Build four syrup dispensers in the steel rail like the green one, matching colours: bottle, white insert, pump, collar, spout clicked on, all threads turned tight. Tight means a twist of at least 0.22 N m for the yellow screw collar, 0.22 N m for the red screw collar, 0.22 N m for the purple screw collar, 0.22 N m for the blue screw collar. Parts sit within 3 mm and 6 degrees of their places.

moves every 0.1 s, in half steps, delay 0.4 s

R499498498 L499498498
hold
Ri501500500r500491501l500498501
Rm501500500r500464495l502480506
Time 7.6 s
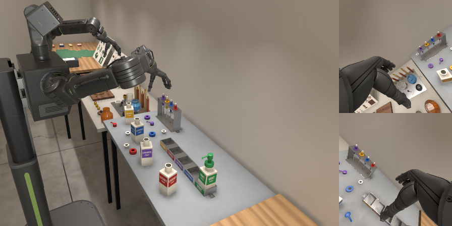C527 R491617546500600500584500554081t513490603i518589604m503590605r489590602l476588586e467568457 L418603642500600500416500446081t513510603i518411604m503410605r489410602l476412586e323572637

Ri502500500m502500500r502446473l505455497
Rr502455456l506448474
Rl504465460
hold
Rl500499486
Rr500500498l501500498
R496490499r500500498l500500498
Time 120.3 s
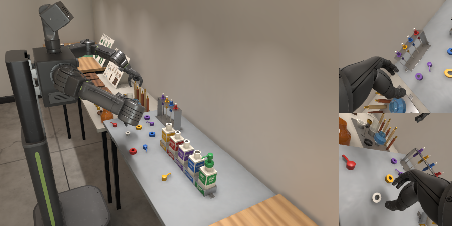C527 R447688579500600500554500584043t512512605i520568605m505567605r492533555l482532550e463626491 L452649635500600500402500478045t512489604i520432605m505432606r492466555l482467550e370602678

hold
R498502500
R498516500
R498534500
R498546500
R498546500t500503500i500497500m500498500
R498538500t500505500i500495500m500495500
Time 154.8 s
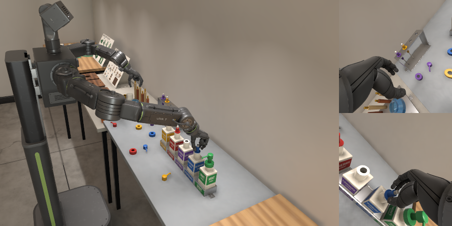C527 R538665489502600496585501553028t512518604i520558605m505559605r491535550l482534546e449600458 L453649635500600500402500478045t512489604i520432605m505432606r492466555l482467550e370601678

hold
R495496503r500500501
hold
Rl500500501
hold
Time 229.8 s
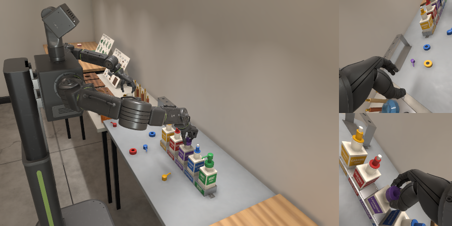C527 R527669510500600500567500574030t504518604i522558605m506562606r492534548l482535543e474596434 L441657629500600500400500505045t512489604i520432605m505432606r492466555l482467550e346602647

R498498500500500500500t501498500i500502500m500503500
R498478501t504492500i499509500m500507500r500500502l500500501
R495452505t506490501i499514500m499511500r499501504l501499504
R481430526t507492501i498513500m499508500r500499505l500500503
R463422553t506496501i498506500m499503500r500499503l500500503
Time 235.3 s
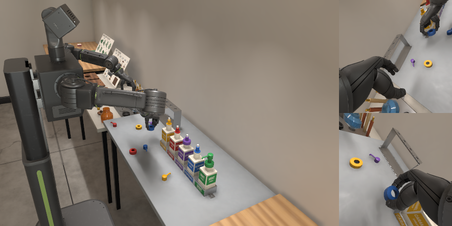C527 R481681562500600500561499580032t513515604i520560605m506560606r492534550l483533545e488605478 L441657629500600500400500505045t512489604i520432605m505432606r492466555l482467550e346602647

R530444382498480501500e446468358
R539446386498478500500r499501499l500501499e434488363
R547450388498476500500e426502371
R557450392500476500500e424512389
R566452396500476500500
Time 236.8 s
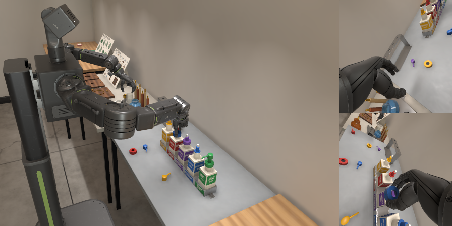C527 R519652498499600500517500599032t513515604i520560605m505559606r491536547l482535542e465596424 L441656628500600500400500505045t512489604i520432605m505432606r492466555l482467550e346602647

R536526486
hold
hold
hold
hold
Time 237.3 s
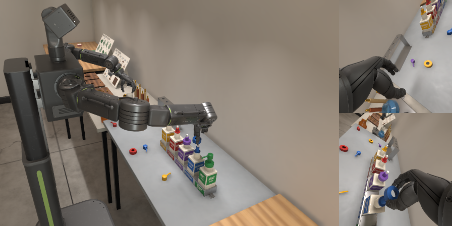C527 R537655490499600501505499600032t512515604i520560605m505560606r491536547l482535542e474596434 L442657628500600500400500505045t512489604i520432605m505432606r492466555l482467550e346602647

hold
hold
R498500501
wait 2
R496498499
R494500499
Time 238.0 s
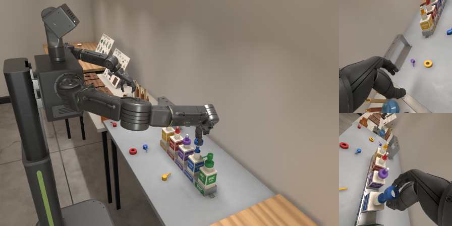C527 R538655490500600500505500600032t512515604i520560605m505560606r491536547l482535542e475596435 L441656628500600500400500505045t512489604i520432605m505432606r492466555l482467550e346602647

R494512499
R494528499
R497538497
R499540498
R498534500
R498530500
R498524500
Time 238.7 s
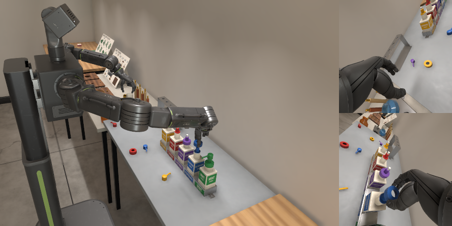C527 R537659490500600500505500600032t512515604i520560605m505560606r491536547l482535542e475598435 L441656628500600500400500505045t512489604i520432605m505432606r492466555l482467550e346602647

R498520500
R498512500
hold
hold
R498502500498540500500e485486478 Le501500502
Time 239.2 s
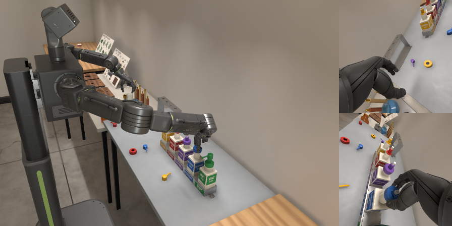C527 R537666490500600500505500600032t512515604i520560605m505559606r491536547l482535542e476600436 L441656628500600500400500505045t512489604i520432605m505432606r492466555l482467550e346602647

R499502498498580500500
R499502498498604500500
R497502497502606499500
R496502499502602499500e479486475
R496502499502600499500t503517497e486502482
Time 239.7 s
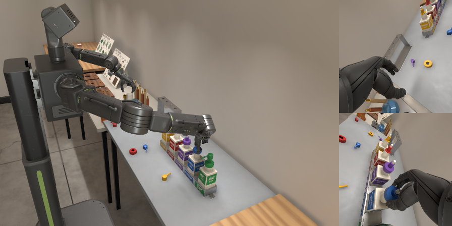C527 R538667490500600499524501597032t511515604i520559605m505559606r491536547l482535542e474599433 L441657628500600500400500505045t512489604i520432605m505432606r492466555l482467550e346602647

R496502499502602500500
R499502498500610498500
R500502498500618498500t505516497
R500502500500622498500
R498502500500616498500t503512498i500495499m500494498
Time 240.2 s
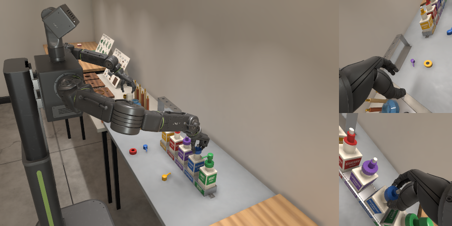C527 R537667490499600499584501554032t510515604i520559605m505560606r491536547l482535542e469596427 L441657628500600500400500505045t512489604i520432605m505432606r492466555l482467550e346602647

R498500500499582498500t500503500i500498500m500498500
R496500499499546498500t499500500i500501500m500501500
R496500499498514500500t499499500m500501500
R497502497t500498500i500502500m500502500
R499500498500496500500t500497500i500502500m500502500
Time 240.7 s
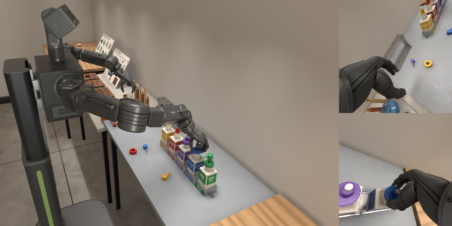C527 R538667489500600501597500476033t511515604i520560605m505560606r491536547l482535542e475597435 L442657629500600500400500505045t512489604i520432605m505432606r492466555l482467550e346602647

R499500498500486500500t501494500i500506500m500507500r500500501l500500501
R498500500500450500500t502497500i499507500m500508499r500498503l500499503
R498500501500410500500i500505500m500505499r500498506l501498505e467496457
R498498501500382500500i500502500m500501500r500499503l500499503
R496498499502374500500t501501500l501498503
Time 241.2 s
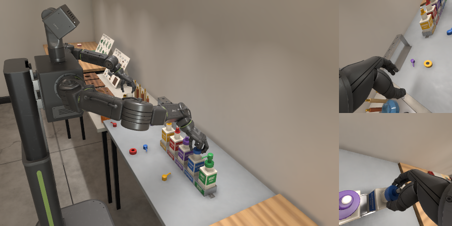C527 R538667489500600500596500473040t510511605i520564605m505564606r491536547l482535543e475597435 L441656628500600500400500505045t512489604i520432605m505432606r492466555l482467550e346602647

R498498500502380500500r500500502l500499502
R500496500502388499500r500500502l501499502
R502496500502392499500
R502496500502390499500r500500502l500500502
R500494502504382499500
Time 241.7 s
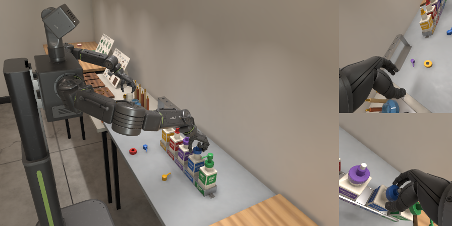C527 R537668489498600499588502547046t512510604i520568605m505569606r492535552l482533548e469597427 L441656628500600500400500505045t512489604i520432605m505432606r492466555l482467550e346602647

R497496503504376499500
R497496503504372499500r500499501
R495498503504370499500
R495496503502388500500e555516606
R495496503502428500500
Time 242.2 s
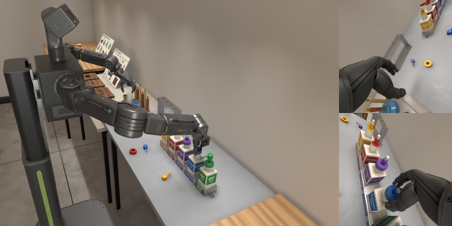C527 R537667489499600498524502597046t512510605i520568605m505568606r492535555l482533550e473601432 L441656628500600500400500505045t512489604i520432605m505432606r492466555l482467550e346602647

R496496501
hold
hold
hold
hold
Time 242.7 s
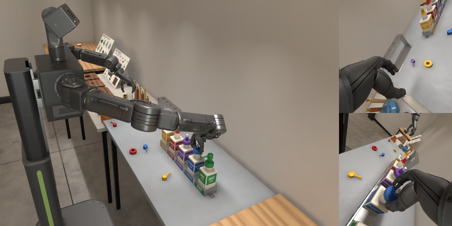C527 R537667490500600501456499590046t512510605i520568605m505568606r492534555l482533550e482604448 L442657629500600500400500505045t512489604i520432605m505432606r492466555l482467550e346602647

R502498499
R503498497498500500500t500503500i500497500m500497500
Rt500505500i500495500m500495500
R499498498500502500500i500495500m500494500
R499498498500502500500t500505500i500495500m500494500
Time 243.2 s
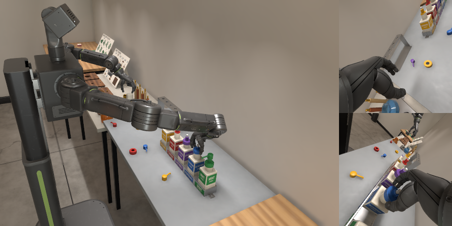C527 R537667490500600500456500590046t512510605i520568605m505568606r492534555l482533550e482604449 L442656628500600500400500505045t512489604i520432605m505432606r492466555l482467550e346602647

R498498500500500500500t500504500i500495500m500494500
R498498500500500500500t500499500i500495500m500494500
R498498500500508500500t500503500i500498500m500498499
R499500498500544500500t501510498i499497499m500497498r500500498l500500499
R499500498498582500500t501517497i499496499m500496498l501500498
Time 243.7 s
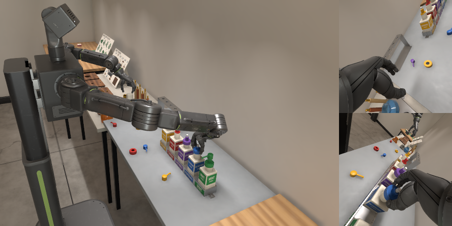C527 R538667489500600500457500590035t512515605i520563605m505561606r492534555l482533550e482604449 L441656628500600500400500505045t512489604i520432605m505432606r492466555l482467550e346602647

R499500496500612498500t502516497i499494499m500494498r500500497
R499498496500622498500t502516497i499492499m500492498l501501498e446474409
R499498496502622499500t502515497i499491498r500500498l501500498
R499498498502618499500r500500498
R496500499502614499500r500500498l500500498
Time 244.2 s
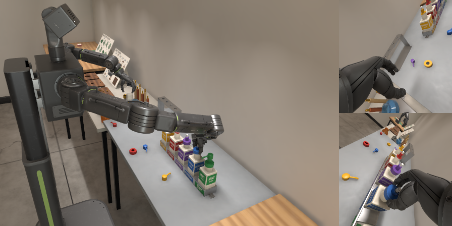C527 R538667489500600498493502600032t512517604i520562605m505560605r492534554l482533549e477603439 L442656628500600500400500505045t512489604i520432605m505432606r492466555l482467550e346602647

R494500501502608499500
R494500501502608499500r500500498l500500498e490502489 Le502498500
R496500499500614498500
R500498498501622496500
R500498498499626496500t504515497r500501498l500501499
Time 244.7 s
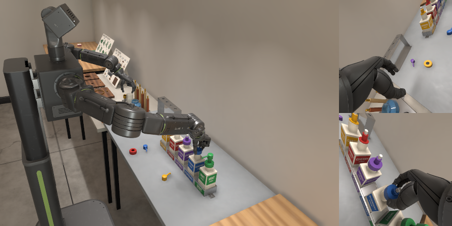C527 R538667489499600499571502570031t512517604i520562605m505560605r492534551l482533546e469598427 L441657629500600500400500505045t512489604i520432605m505432606r492466555l482467550e346601647

R500498498499608496500t502508499i499495500m500496499r500500499l500500499
R499498498499572498500t500501500i500499500m500499500r500500501l500500501
Rt499499500i500501500m500501500l500499501
R499498498500510500500t499499500i500502500m500502500r500500501l500500501
R499498498500500500500t500499500i500503500m500503500
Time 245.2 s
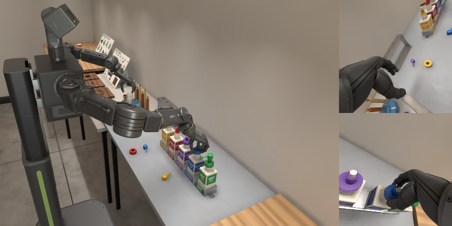C527 R538667489500600500600500493032t512517605i520562605m505560605r492534548l482533544e472599431 L441657628500600500400500505045t512489604i520432605m505432606r492466555l482467550e346601647

R499498498500496500500t500498500i500503500m500503500
R498500500500476500500t500495500i500505500m500506500r500500502l500500501
R500500502500440502500t501496500i500503500l501499502
R500500500500406502500e472496462
R498498500500386500500t501500500r500500502l501499502 Le502506499
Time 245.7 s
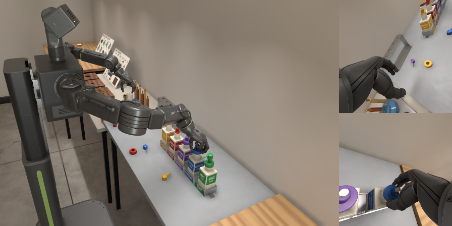C527 R538667488500600500598500479038t511514605i520565605m505563606r492533550l482533545e474599433 L441656628500600500400500505045t512489604i520432605m505432606r492466555l482467550e346601647

R499498498502380500500
R500498500502384499500r500500502
R502496500502390499500l500500501
R504496501502390499500r500500502
R501496502502386499500
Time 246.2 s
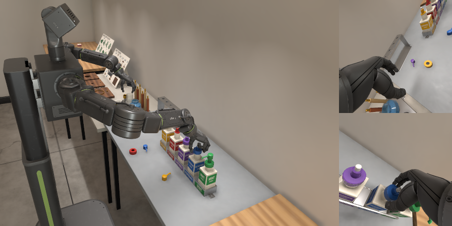C527 R537668489498600498591502541045t512510605i520567605m505568605r492533553l483532548e469599427 L441656628500600500400500505045t512489604i520432605m505432606r492466555l482467550e346602647

R499496504504380499500i500501500l500501501e544518556
R497496505504378499500
R497496505504376501500
R495496505502384500500t500503500i500497500m500497500l500500501
R495498503502416500500t500505500i500495500m500495500
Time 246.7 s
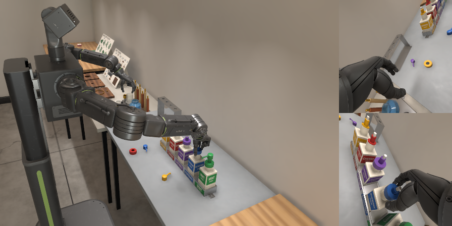C527 R538667489499600498531502595045t512511605i520568605m505568605r492533555l482532549e472602431 L442656628500600500400500505045t512489604i520432605m505432606r492466555l482467550e346602647

R496498501500454500500m500495500
Rt500505500i500495500m500495500
R496498499498498500500t500500499i500495500m500495500
R496498499498504500500t500499500i500494500m500495500
R498500500500512500500t500503499i499498499m500499499
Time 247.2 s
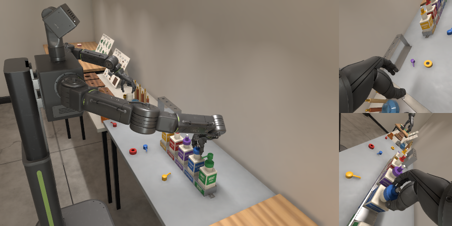C527 R538667490500600501461499592037t512514605i520564605m505564605r492533555l482532550e481606447 L442657629500600500400500505045t512489604i520432605m505432606r492466555l482467550e346602647

R499500498500546500500t501511499i499498499m500498499r500501499l500501499
R499500498500582500500t502518497i499496499m500496498r500500498l501500498e462480425
R499498496498612500500t502518497i499494499m500494498r500500497
R497498495500622498500i499492499m500493498l501500498
R497498497500622498500i499491498m500492498r500500498l500500498
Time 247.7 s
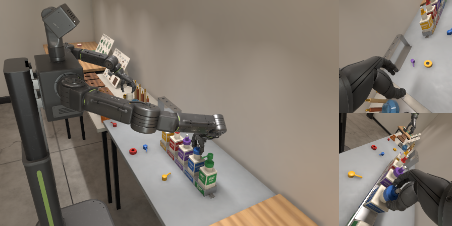C527 R538667490500600500467500594034t512515604i520561605m505560605r492533555l482533550e481606446 L442657629500600500400500505045t512489604i520432605m505432606r492466555l482467550e346602647

R497498497502618499500t503514497r500500498l500500498
R496500499502614499500r500500498l500500498
R496500499502610499500
R496500499501612496500r499500498l500500498
R498498500501616496500
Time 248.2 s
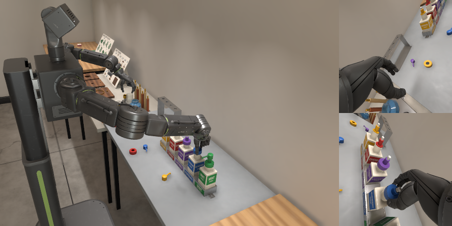C527 R538667489499600498549502587031t512517604i520562605m505561605r492533552l483533547e470600429 L441656628500600500400500505045t512489604i520432605m505432606r492466555l482467550e346602647

R498498500501622496500
R498498500501626496500t503515497r500501499l500501499
R498498500499606496500t501508499i499496500m500496499
R498498500499568498500t499500500i500499500m500500501r500500501l500500501
Rt500499500i500501500m500501500r500499501l500499501
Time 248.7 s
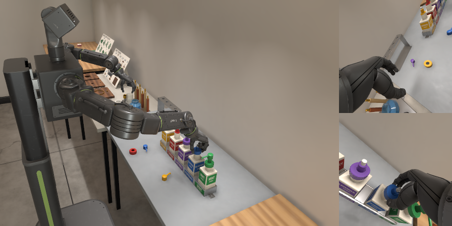C527 R538668488499600500598501522031t512517605i520562605m505560605r492533549l482533544e469599428 L441656628500600500400500505045t512489604i520432605m505432606r492466555l482467550e346602647

R499498498t500499500i500502500m500502500
R499498498500498500500t501498500i500503500m500502499
R499498498500496500500t501498500i500503500m500503500
R498498500500472500500t501495500i500504500m500506500r500500501l501500501
R500500500500436500500t501496500r500500503l500500502e478496470
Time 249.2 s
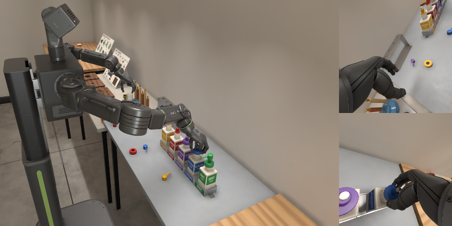C527 R538667489500600500597500474035t511515605i520563605m505562606r492533550l482533545e474600434 L441656629500600500400500505045t512489604i520432605m505432606r492466555l482467550e346602647

R500500500500400500500l500500503
R498498500500382500500t501499500l500500502
R498498500500378500500r500500502
R500498500502384499500l501500501
R502498500502388499500
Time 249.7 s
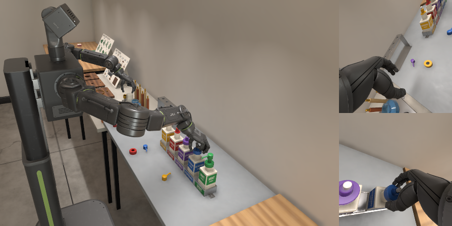C527 R538668489499600500600501504045t512510605i520567605m506568605r492533552l482533547e471600430 L442656629500600500400500505045t512489604i520432605m505432606r492466555l482467550e346601647

R504496501502390499500r500501501l500500501
R501496502502386499500l500500501
R499496504504382499500r500501501l500500501
R497496505504378499500l500500501e549522569
R497496505504376501500r500500501
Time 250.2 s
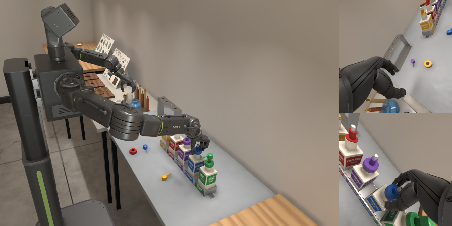C527 R538668488499600498562502578045t513510605i520568605m505568605r492533554l482532549e469600427 L442656628500600500400500505045t512489604i520432605m505432606r492466555l482467550e346601647

R497496505502380500500
R495496503502414500500
hold
R494498499
hold
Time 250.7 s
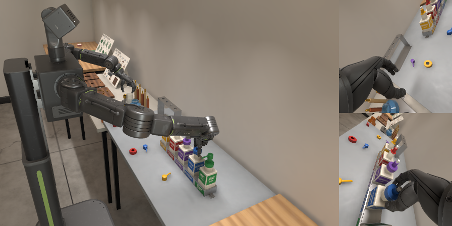C527 R538668489500600500479500598045t513510605i520568605m505568605r492533555l482533550e479605442 L442656628500600500400500505045t512489604i520432605m505432606r492466555l482467550e346602647

hold
Rt500503500i500497500m500497500
R500498500t500505500i500495500m500495500
Rm500495500
Rt500505500i500495500m500495500
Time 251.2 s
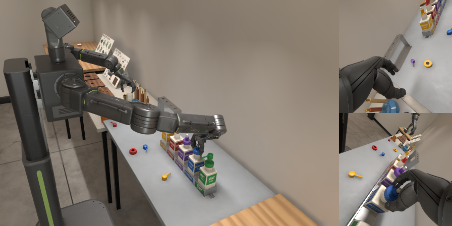C527 R537667489500600500460500592045t513510605i520568605m505568605r492533555l482533550e481606447 L441656628500600500400500505045t512489604i520432605m505432606r492466555l482467550e346602647

Rt500505500i500495500m500495500
R498498500498510500500t499500500i500495500m500495500
R499500498498544500500t500501500i499499500m500499500e479490458
R499500496498582500500t500507499i499497499m500497499r500500499
R497500495500612498500t501515497i499495499m500496498r500500498l501501498e447474405
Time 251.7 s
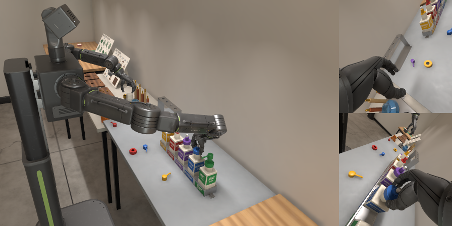C527 R538667489500600500460500592035t513515605i520562606m505562605r492533555l482533550e482606448 L441656628500600500400500505045t512489604i520432605m505432606r492466555l482467550e346602647

R497498495502622499500t502517496i499492498m500493497r500500497
R497498495502622499500t503515497
R497498497502618499500t503515497i499490498m499491498r500500498l500500498
R496498499502614499500r500500498l500500498
R496498501503610497500r500500498
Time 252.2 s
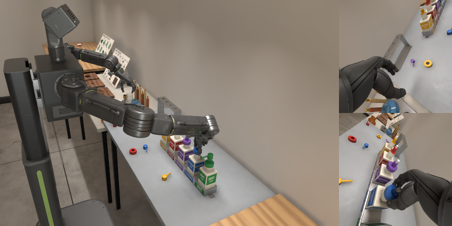C527 R538668489500600498515502599032t512517604i520562605m506561605r492533554l482533548e474603434 L441656628500600500400500505045t512489604i520432605m505432606r492466555l482467550e346602647

R496498501503612497500m500492498r500500498l500500498
R498498500501616496500
R499498498501622496500r500500498l500501498
R500498498499626498500
R498496500499606498500t501508499i499495499m500496499l500500499
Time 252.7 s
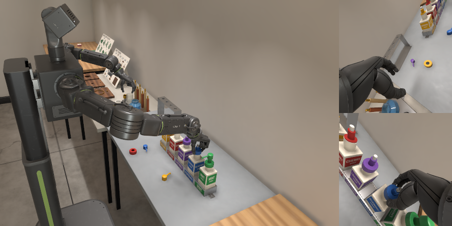C527 R537668488499600499584502554032t512517604i520561605m505560605r492533551l482533546e468599426 L441657628500600500400500505045t512489604i520432605m505432606r492466555l482467550e346602647

R498496500499568498500t499500500i499500500m499500500r500500501l500499501
Rt500499500i500501500m500501500
Rt500499500i500502500m500502500
R497498497500498500500t501499500i500502500m500502500
R498500500500494500500t501498500i500503500m500503500
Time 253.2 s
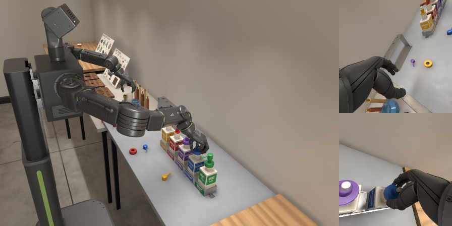C527 R538668488500600500597500478033t512515605i520561605m505560606r492533549l482534544e474600433 L442657629500600500400500505045t512489604i520432605m505432606r492466555l482467550e346602647

R500500500500472500500t501495500i500505500m500506500r500500502l500500501
R500500500500436502500t500496500l500500503
R498500500500402502500t500498500e469496458
R498498500500382500500r500500502
R498498500502378500500l500500501
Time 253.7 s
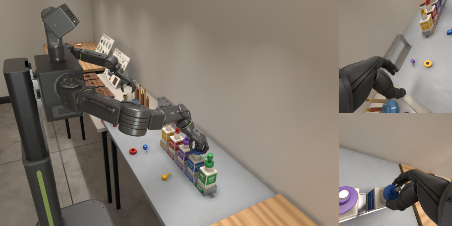C527 R538668488500600500598500479040t512512605i520565605m505564606r492533550l482533545e474600433 L441656628500600500400500505045t512489604i520432605m505432606r492466555l482467550e346602647

R500498500502382499500r500500502l500500501
R502496500502388499500l500500501
R504496501502390499500r500501502l501500502
R501494502504388499500
R499496504504382499500
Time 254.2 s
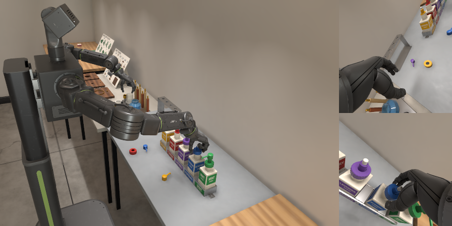C527 R537668489498600498584503555045t512510605i520568605m505568606r492533553l482533548e468600426 L441656628500600500400500505045t512489604i520432605m505432606r492466555l482467550e346602647

R497496505504378499500e553518572
R497496505502376500500
R497496505502380500500t500503500i500497500m500497500
R495496503502414500500t500505500i500495500m500494500
R496498501500452500500
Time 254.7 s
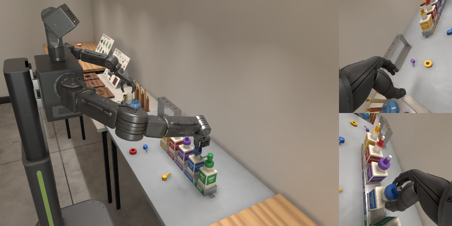C527 R538668489500600499515501599045t512510605i520568605m505568606r492534555l482533550e474604434 L441656628500600500400500505045t512489604i520432605m505432606r492466555l482467550e346602647

Rt500505500i500495500m500494500
R497498497498498500500t500500499i500495500m500494500
R498498500500504500500t500499500i500495500m500494500
R498500500500512500500t500504500i499499500m500498499
R498500500500546500500t501512498i499498499m500498498r499500499l500500498
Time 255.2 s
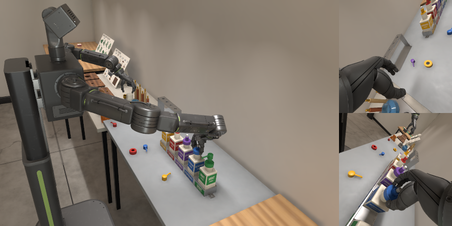C527 R538668489500600500459500591036t513514605i520563605m505562606r492534555l483533550e482606448 L442657629500600500400500505045t512489604i520432605m505432606r492466555l482467550e346602647

R499500498498584500500t502518497i499496499m500496498r499500497
R499498496500612500500t502517497i499494499m500493498e448474407
R499498496500622498500i499492499m500492498l500500498
R497498495500622498500i499491498m499491497r500500498
R497498497500618498500r500500498l501500498
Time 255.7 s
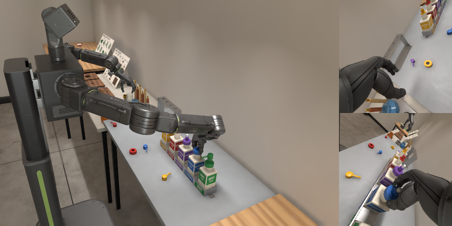C527 R538668489500600499480501598033t512516604i520561605m505561605r492534554l482533549e479605442 L442657629500600500400500505045t512489604i520432605m505432606r492466555l482467550e346602647

R496500499502614499500r500500498
R496500499503610497500m500492498r500500498l501500498
R496500499503610497500
R499498498501616496500r500501498l500500498
R499498498501622496500
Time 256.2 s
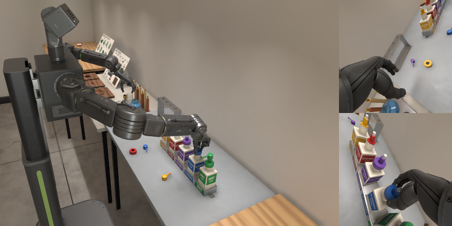C527 R538668489499600498563503578032t512517605i520561605m505560605r491534551l482533546e469600428 L441657629500600500400500505045t512489604i520432605m505432606r492466555l482467550e346602647

R500498498501626496500
R498498500499606496500t501508499i499496500m500496499
R498498500499568498500t500501500i499500500m500500499r500499501l500500501
Rt500499500i500501500m500501500
Rt500499500i500502500m500502500
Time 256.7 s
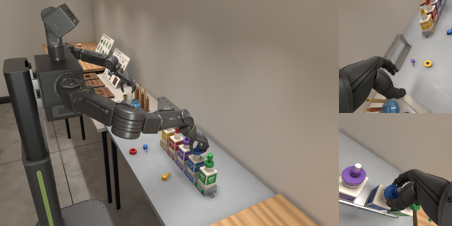C527 R537668488499600500600501503032t512516605i520561605m505560605r492535549l482533544e471600430 L441656628500600500400500505045t512489604i520432605m505432606r492466555l482467550e346602647

R499498498500498500500t500498500i500502500m500502500
R499498498500494500500t500497500i500503500m500503500
R499500498500472500500t500495500i500505500m500506500r500500502l501500501e493494488
R498500500500436502500t501497500i500504500r500500503l500500502
R498500501500400502500r500500503l500500503
